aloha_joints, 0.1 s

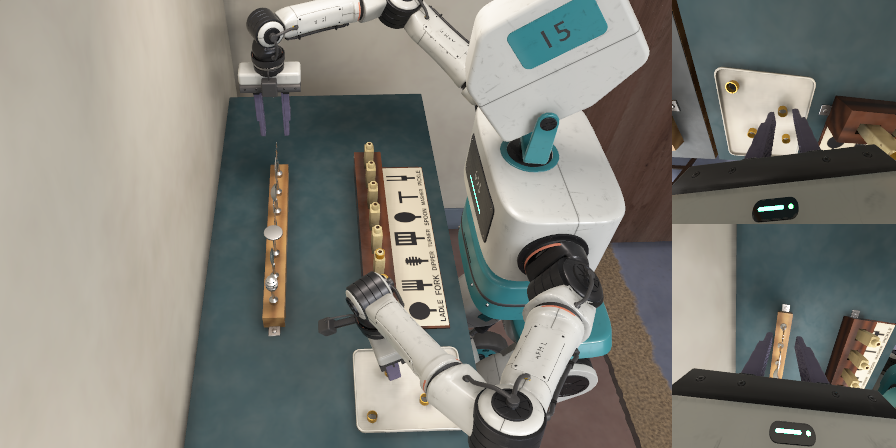R joints 126 37 -123 71 -61 91 -64, 541 -302 179, 0 0 -100, -100 0 0, 42. L joints 118 57 -121 125 -70 79 -104, 315 228 36, -20 -5 -98, 26 -97 0, 32. Torso joints 256. Base. Camera 438 804 1106, -2 -66 -75, -100 3 0
[2.063, 1.001, -2.109, 2.188, -1.217, 1.377, -1.823, 0.25, 2.198, 0.652, -2.145, 1.241, -1.063, 1.590, -1.122, 0.33, 0.256, 0.000, 0.000, 0.000]

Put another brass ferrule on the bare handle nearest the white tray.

[2.037, 1.005, -2.121, 2.191, -1.248, 1.356, -1.821, 0.25, 2.199, 0.653, -2.145, 1.242, -1.063, 1.589, -1.122, 0.33, 0.256, 0.000, 0.000, 0.000]
